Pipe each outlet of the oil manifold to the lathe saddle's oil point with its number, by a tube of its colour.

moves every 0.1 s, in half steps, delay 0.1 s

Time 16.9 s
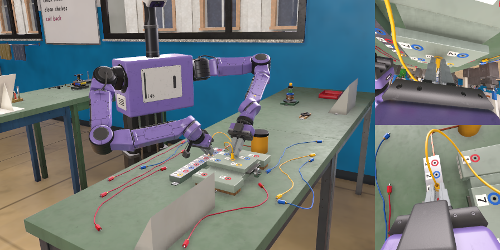C517 R520641613539571558583499445012e417607564 L541631576462572441583499445012e587556680

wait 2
R502520497 L503520499
R502522497 L504522501
R502524497 L504522501
R501526496 L504524501
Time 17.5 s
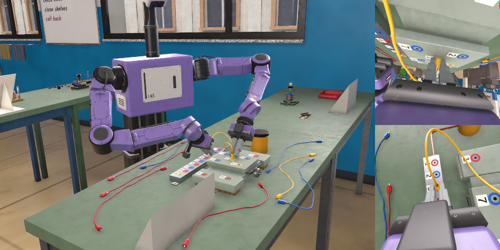C517 R520641613539571558583499445012e417607564 L541632576462572442583499445012e587557680

hold
hold
R499510497 L502510501
R498500499 L499500502
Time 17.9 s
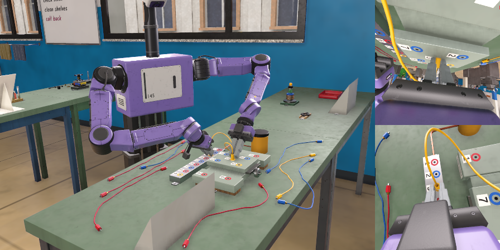C517 R520642613540571558583499445012e417607564 L541632576462571441583500445012e587557680

R498498499 L496498502
hold
hold
hold
